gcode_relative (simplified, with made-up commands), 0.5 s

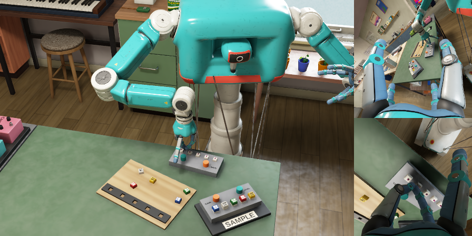R 357 -197 57, 0 1 -100, 39 92 1, 0, tips 0 -3 123, 91 0 113, 0 6 124, -91 0 113. L 369 284 322, 15 -97 -21, -99 -16 3, 126, tips 0 73 123, 73 0 123, 0 -73 123, -73 0 123. Base. Camera 1543 -213 1125, -79 -1 -62, 1 100 -2

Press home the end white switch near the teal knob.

T1 G91 G1 X-3.5 Y-9.0 Z-8.7
T1 M100 (thumb) 0.0 -6.4 2.9
T1 M100 (index) -3.2 0.0 2.4
T1 M100 (middle) 0.0 8.8 4.7
T1 M100 (ring) 3.7 0.0 2.3
